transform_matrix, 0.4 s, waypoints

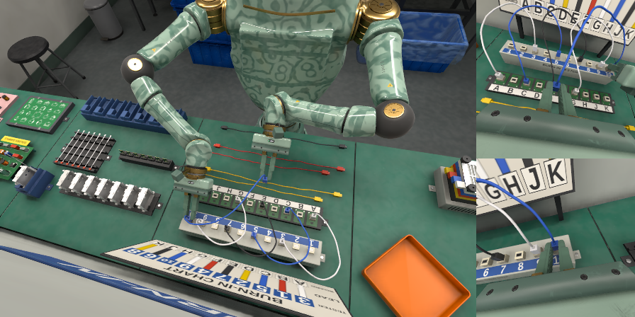R 637 -185 88, 82 2 -57, 1 -100 -1, 12. L 479 23 144, 81 0 -58, 0 -100 0, 12. Base. Camera 812 88 818, -47 -21 -86, -26 96 -9
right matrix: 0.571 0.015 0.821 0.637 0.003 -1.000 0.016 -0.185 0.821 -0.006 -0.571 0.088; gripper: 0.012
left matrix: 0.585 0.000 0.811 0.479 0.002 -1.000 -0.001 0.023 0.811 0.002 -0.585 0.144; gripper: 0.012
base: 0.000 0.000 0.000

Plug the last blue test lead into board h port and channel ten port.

right matrix: 0.586 0.012 0.810 0.637 -0.002 -1.000 0.016 -0.185 0.810 -0.011 -0.586 0.082; gripper: 0.001
left matrix: 0.588 0.001 0.809 0.483 0.001 -1.000 0.000 0.022 0.809 0.001 -0.588 0.142; gripper: 0.000
